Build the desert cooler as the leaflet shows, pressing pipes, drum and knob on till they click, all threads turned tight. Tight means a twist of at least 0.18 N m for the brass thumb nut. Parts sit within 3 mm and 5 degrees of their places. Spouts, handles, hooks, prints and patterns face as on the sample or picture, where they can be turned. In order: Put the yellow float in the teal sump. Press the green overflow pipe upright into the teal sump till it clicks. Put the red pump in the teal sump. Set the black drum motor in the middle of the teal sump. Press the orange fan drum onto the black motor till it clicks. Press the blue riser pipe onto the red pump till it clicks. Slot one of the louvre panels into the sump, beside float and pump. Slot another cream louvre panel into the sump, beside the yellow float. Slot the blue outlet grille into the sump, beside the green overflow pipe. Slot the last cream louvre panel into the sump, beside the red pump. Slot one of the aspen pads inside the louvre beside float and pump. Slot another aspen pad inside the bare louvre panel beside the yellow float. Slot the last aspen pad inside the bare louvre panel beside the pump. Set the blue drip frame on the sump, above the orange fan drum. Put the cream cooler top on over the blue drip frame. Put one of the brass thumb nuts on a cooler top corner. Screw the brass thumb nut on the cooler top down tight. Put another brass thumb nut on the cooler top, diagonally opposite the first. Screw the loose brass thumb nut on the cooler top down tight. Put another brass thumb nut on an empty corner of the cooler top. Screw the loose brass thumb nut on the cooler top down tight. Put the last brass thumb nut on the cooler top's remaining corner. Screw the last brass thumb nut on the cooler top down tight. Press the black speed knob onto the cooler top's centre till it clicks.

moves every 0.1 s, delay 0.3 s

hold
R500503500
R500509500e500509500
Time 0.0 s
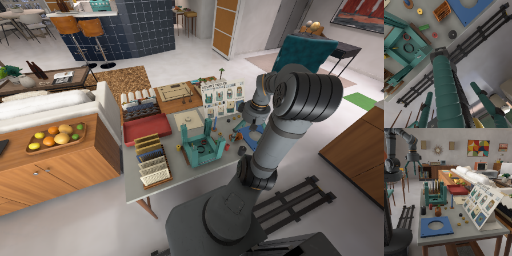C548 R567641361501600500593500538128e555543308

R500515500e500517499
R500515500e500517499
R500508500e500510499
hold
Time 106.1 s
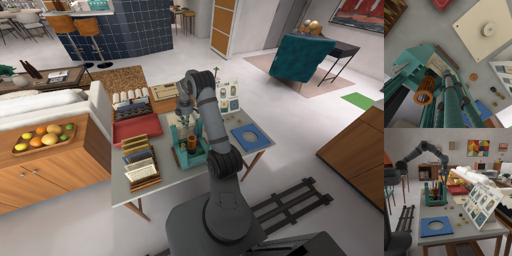C548 R489674411501600499464501593011e507569365

R499493499
R499487499
R500475500
R499464500
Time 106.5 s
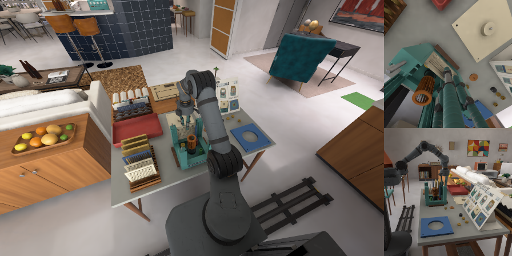C548 R490674411501600499464501593032e507569364

R496456495
R490455488
R481464478
R473476469
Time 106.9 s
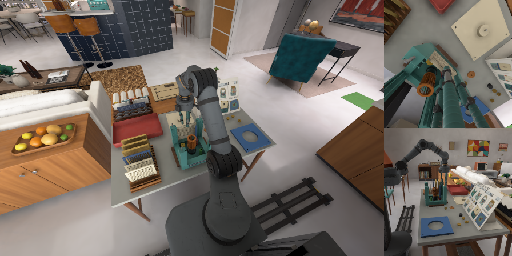C548 R489661411501600500464501593032e508563359

R468490463
R466501460
R466508461
R466512461500499500500
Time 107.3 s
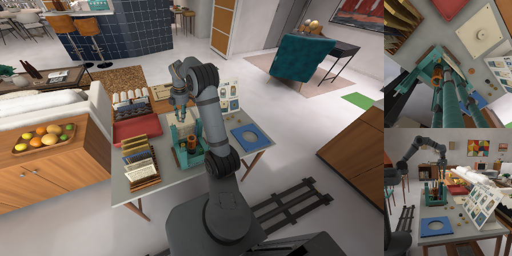C548 R480647400501600500464500593032e505555349

R467514461
R467513462
R467513462
R467513462499500501500
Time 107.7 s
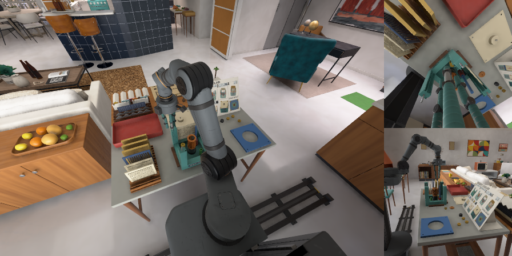C548 R465651383501600501463500593032e497552340

R467513462
R467513461
R467513462
R467513462
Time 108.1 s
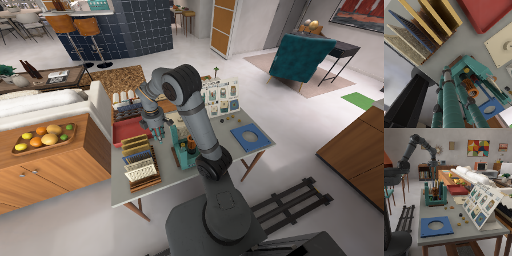C548 R450657366500600500463500593032e488552333

R467513462
R470513465
R476515472
R483516481
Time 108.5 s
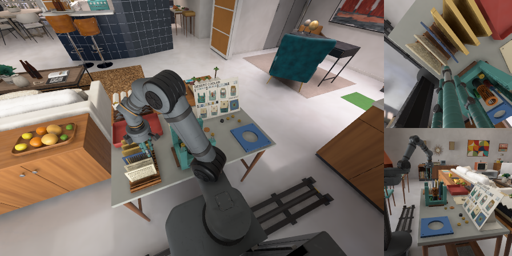C548 R436663349500600500463500593032e476554327

R491514490
R497511497
R500506500
hold
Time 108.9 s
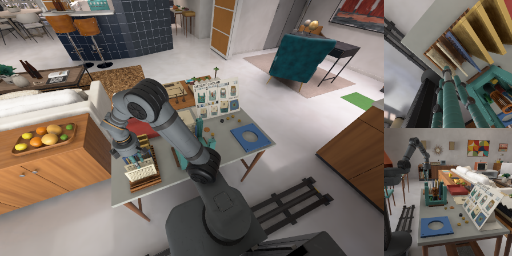C548 R426670338500600500463500593032e468557323

hold
hold
R500504501
R501509501
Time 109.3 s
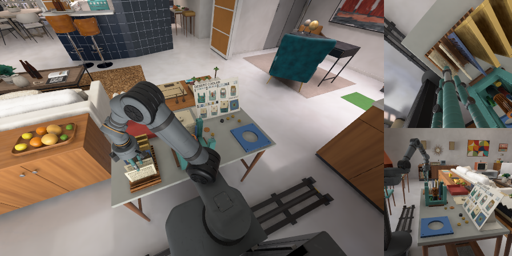C548 R426672338500600500463500593032e467558323

R501515501
R500518501
R500519501
R500516500
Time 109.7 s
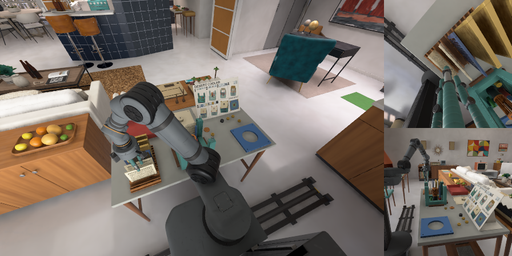C548 R426675338500600500463500593032e465560324

R500512500
R500508500e499505502
Re502505502
hold
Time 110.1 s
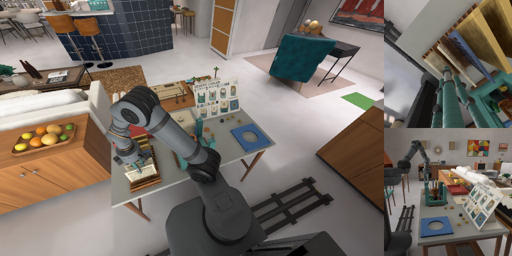C548 R426682338500600500463500593032e462563326

hold
hold
hold
hold
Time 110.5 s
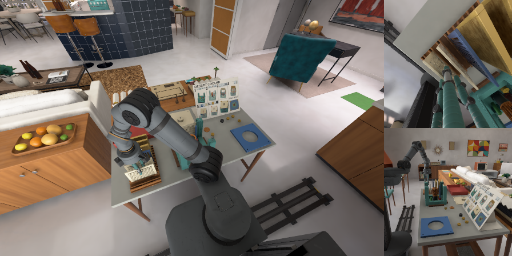C548 R426684339500600500463500593032e462565326

R500500500500500500468
hold
hold
hold
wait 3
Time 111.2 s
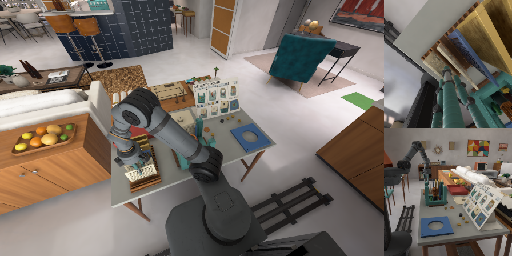C548 R426684339500600500463500593032e462565326

hold
hold
hold
hold
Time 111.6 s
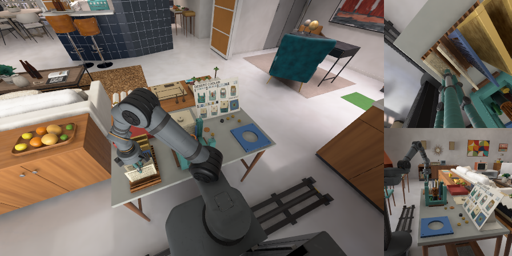C548 R426684339500600500463500593012e462565326

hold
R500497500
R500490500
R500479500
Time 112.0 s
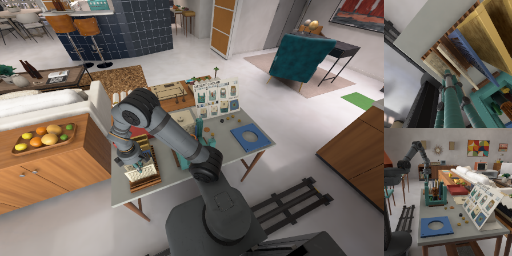C548 R426684339500600500463500593011e462565326

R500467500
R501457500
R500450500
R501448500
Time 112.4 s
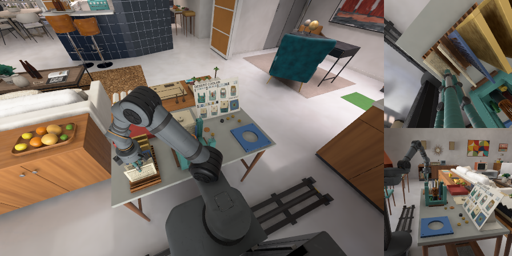C548 R426677339500600500463500593013e467560325

R502448501500502499500
R509452506500508499500
R519458514500517500500
R528468522499525500500
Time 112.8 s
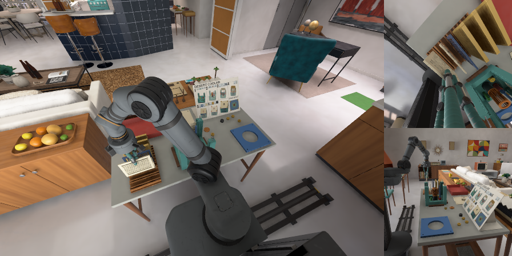C548 R426655339499600500463500593012e477552321

R533481526499530499500
R534489528500532499500
R534491528500532499500
R535491527500531499500
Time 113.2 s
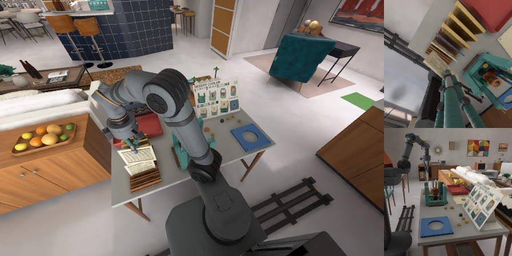C548 R435639346499600500492500600011e488547321

R536490527500531499500
R535491527500532499500
R534491528500532500500
R534491527500531500500
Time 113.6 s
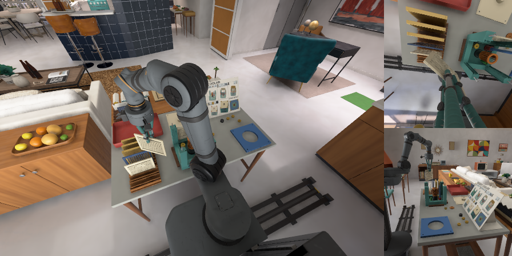C548 R451635358500600500539500592011e498546324

R534491527501530499500
R531492524501527499500
R525495519500523499500
R517500514500516499500
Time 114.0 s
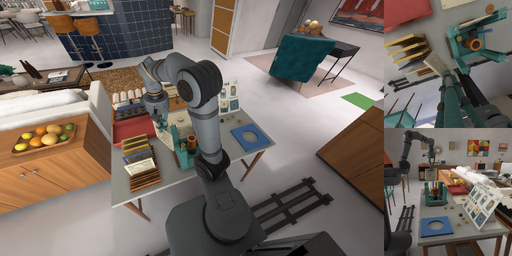C548 R466630370499600499578501563011e505545326

R508506507500508500500
R502507502
hold
hold
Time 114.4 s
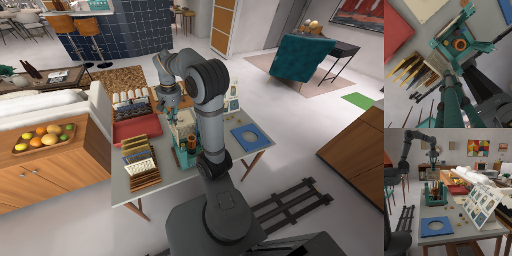C548 R476629377500600500593500537011e508545329

hold
hold
hold
R500503500
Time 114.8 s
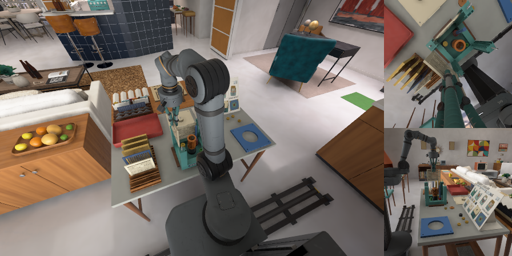C548 R476631377500600500593500536011e508545329

R499506500
R499507500501499500500
R500507500
R500508500500500500500
R501509500
R501506500
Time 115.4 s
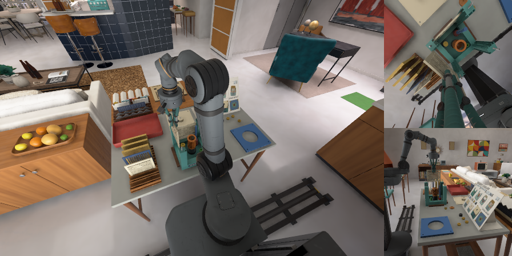C548 R476633377500600501593500537011e507546329

hold
hold
R500505500
R500513500
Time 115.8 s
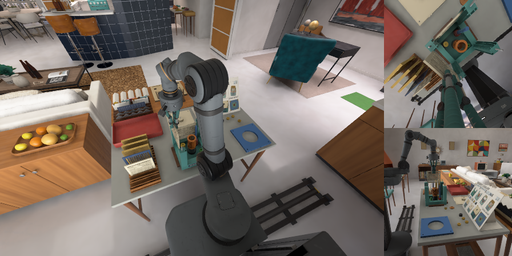C548 R476636377500600500593500537011e507546329

R500523501
R500531501
R501536500
R501538500
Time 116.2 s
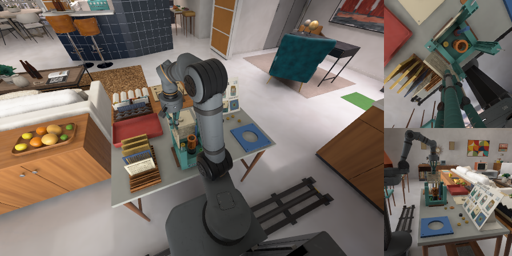C548 R476640377500600500593500537011e506546331

R501538500501500499500
R501537501
R502533501
R502527501
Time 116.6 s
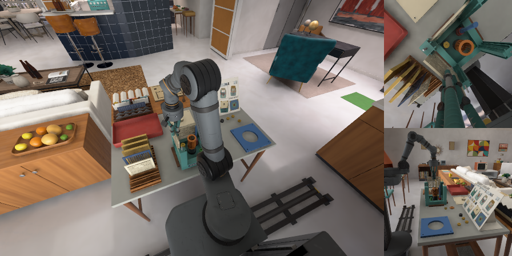C548 R476656377499600500593501537011e502549338

R502520500
R502515500
R502511501
R502508501
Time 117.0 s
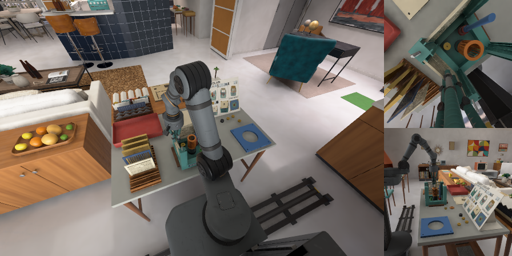C548 R476670377500600500593500537011e498553344

R502504501
hold
hold
R502503501500500500521
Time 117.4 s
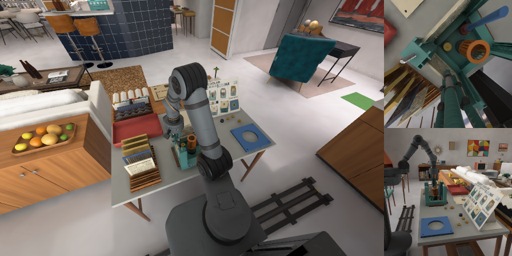C548 R476674377500600500593500537011e497555346

R502502501
hold
R500497500
R500493500
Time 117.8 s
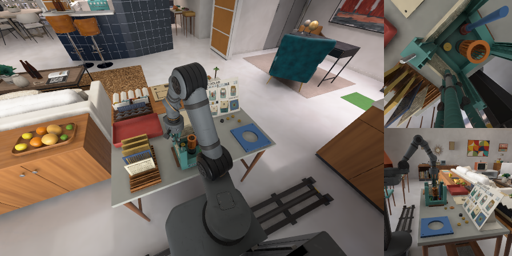C548 R476674377500600500593500537017e497555346

R499488500500501500500
R499478500500504500500
R496471499500509500500
R484477494500518500500
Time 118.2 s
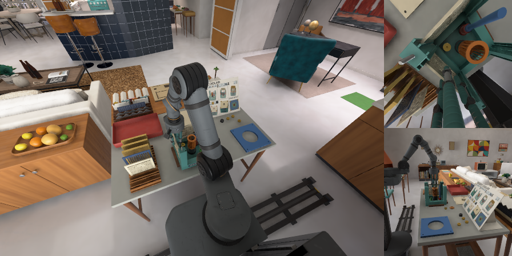C548 R476672377500600500593500537032e498554344

R471488489500527500500
R462495486499531499500
R460498485499530499500
R460499485500530500500
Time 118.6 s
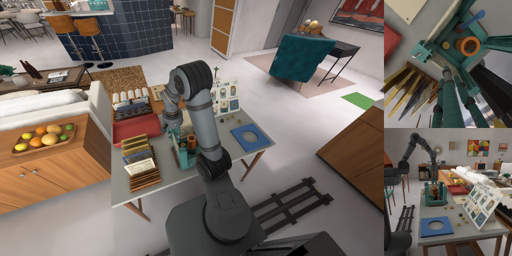C548 R471662376499600501599501517032e496550338

R460499485500531500500
R459499484500531500500
R458500484500531500500
R458500484500530501500
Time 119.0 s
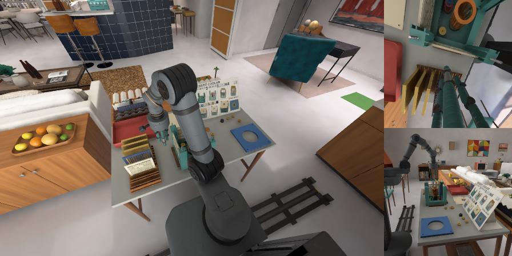C548 R454661369500600500596500471032e484552334

R459500484500530501500
R460500485500530500500
R462501486500528500500
R469506489500522500500
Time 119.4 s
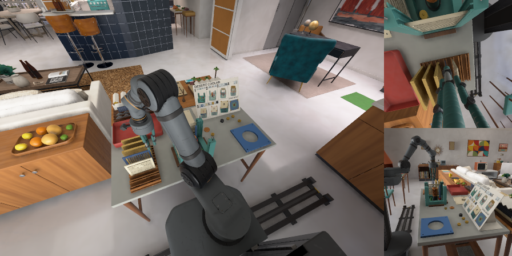C548 R436661362500600500572500431032e471555330

R478510492500516501500
R489511497500509501500
R497509500
R500505500
